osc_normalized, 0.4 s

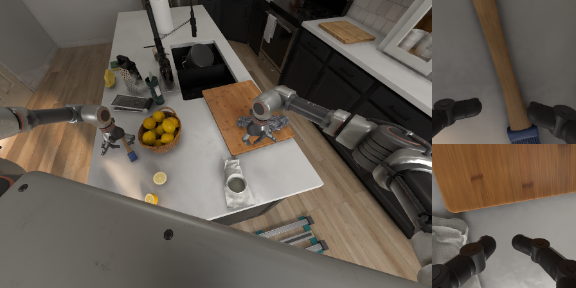R 568 -39 113, 0 0 -100, 48 -88 0, 15, tips 0 -17 145, 23 103 129, 0 15 146, -23 102 129. L 437 606 22, 0 0 -100, 54 -84 0, 39, tips 0 29 128, 23 -103 129, 0 -27 131, -23 -101 131. Base. Head 15 56. Camera 119 18 723, 54 14 -83, 26 -97 0

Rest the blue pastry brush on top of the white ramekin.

[0.000, 0.000, 0.000, 0.000, 0.000, 0.000, 0.76, 0.000, 0.000, 0.000, 0.000, 0.000, 0.000, 0.000, 0.000, 0.000, 0.000, 0.000, 0.000, 0.005, -0.019, -0.006, 0.000, 0.000, 0.139, 0.47, 0.000, -0.015, -0.002, 0.000, -0.004, -0.001, 0.000, 0.012, -0.004, 0.000, 0.000, -0.004, 0.000, 0.000, 0.000, 0.000, 0.000]
